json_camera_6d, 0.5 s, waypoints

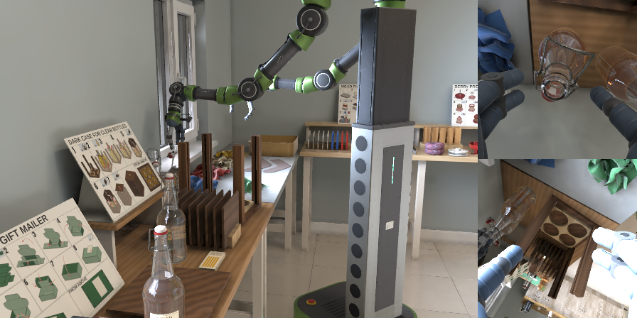R 5 -235 2312, -29 91 -31, 90 37 24, 69, tips 0 -44 145, 12 43 146, -12 43 146. L -288 -71 2054, 3 96 29, -30 29 -91, 65, tips 0 42 145, 12 -41 146, -12 -41 146. Base. Camera 1414, -1 -98 -21
{"right": {"position": [0.005, -0.235, 2.312], "rotation": [-0.332, 0.208, 0.920, 0.899, 0.366, 0.242], "gripper": 0.069, "thumb": [0.000, -0.044, 0.145], "index": [0.012, 0.043, 0.146], "middle": [-0.012, 0.043, 0.146]}, "left": {"position": [-0.288, -0.071, 2.054], "rotation": [0.953, 0.058, -0.296, -0.300, 0.286, -0.910], "gripper": 0.065, "thumb": [0.000, 0.042, 0.145], "index": [0.012, -0.041, 0.146], "middle": [-0.012, -0.041, 0.146]}, "base": [0.000, 0.000, 0.000]}

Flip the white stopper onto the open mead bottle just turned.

{"right": {"position": [0.005, -0.235, 2.312], "rotation": [-0.332, 0.208, 0.920, 0.899, 0.366, 0.242], "gripper": 0.070, "thumb": [0.000, -0.044, 0.145], "index": [0.012, 0.043, 0.146], "middle": [-0.012, 0.043, 0.146]}, "left": {"position": [-0.288, -0.100, 2.048], "rotation": [0.953, 0.058, -0.296, -0.300, 0.286, -0.910], "gripper": 0.066, "thumb": [0.000, 0.043, 0.145], "index": [0.012, -0.041, 0.146], "middle": [-0.012, -0.041, 0.147]}, "base": [0.000, 0.000, 0.000]}
